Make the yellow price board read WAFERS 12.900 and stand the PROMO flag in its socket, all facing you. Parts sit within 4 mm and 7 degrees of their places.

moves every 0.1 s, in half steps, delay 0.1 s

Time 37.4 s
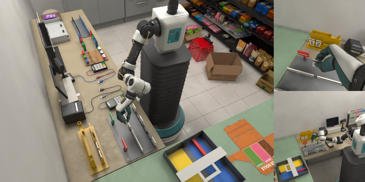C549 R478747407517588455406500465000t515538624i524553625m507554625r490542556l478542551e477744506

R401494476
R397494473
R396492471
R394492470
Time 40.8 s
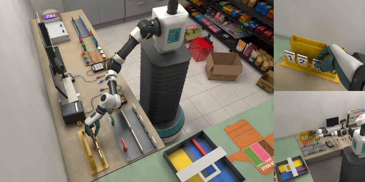C549 R438764395502587450409481463005t516536624i524556626m507556625r490543556l478542551e460733510

R505460502t500498500i500503500m500503500r500500503l500500503
R518444509t499496500i500505499m499505499r500500504l500499503
R534436519r500499504
R554442531501500497500i500503500m499503500r500500503l501498504
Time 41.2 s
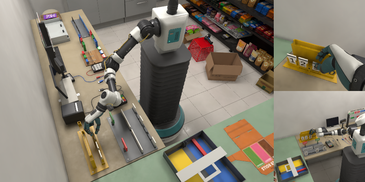C549 R442753397502586450409481464017t515531624i524563625m506563625r490542561l478540555e455728511

R570456541501502493500r500497504
R583476550504502489500r500498504l501499503
R589492558506502486500r500499503
R591502562507502483500l500500502
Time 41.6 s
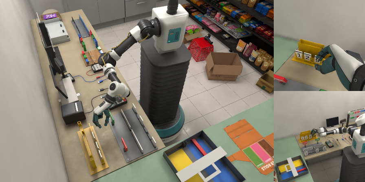C549 R459749408508587452407489465018t515530624i524564626m506564625r490540565l479539558e451725515

R589506563507502483500
R584518565506502486500
R577532569505500488500
R563546569
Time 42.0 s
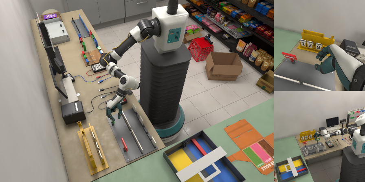C549 R476754422516588455406499465018t515530624i524564626m506564625r490540566l478539560e454732521

R547552564501500497500
R530546547
R520530530
R512514514
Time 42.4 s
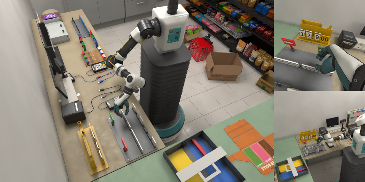C549 R481762431516588455406500466018t515530624i524564626m506564625r490540566l478539560e463742531

hold
R502498499
hold
hold
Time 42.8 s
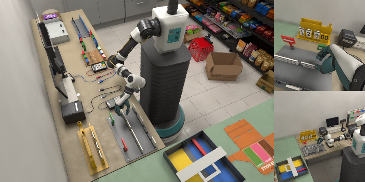C549 R481763431516588455406500466018t515530624i524564626m506564625r490540566l478539560e463743532

hold
hold
R504498498
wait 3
R507512501
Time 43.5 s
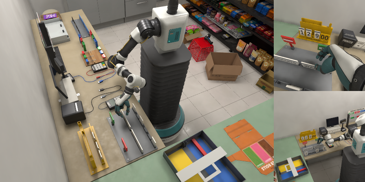C549 R481763431516588455406500466018t515530624i524564626m506564625r490540566l478539560e463743531

R510526502t500504500i500494500m500495500
R511536504
R508534503t500504500i500494500m500495500
R504532503t500504500i500494500m500495500
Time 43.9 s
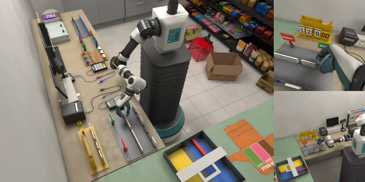C549 R483769432516588455406500465010t515534624i524559626m506559625r490540566l478539560e470748535

R503526501i500494500m500495500
R502516499t500504500i500494499m500495500
Rt500501500i500497499m500499500
Rt501506498i499497498m500497498l501500499
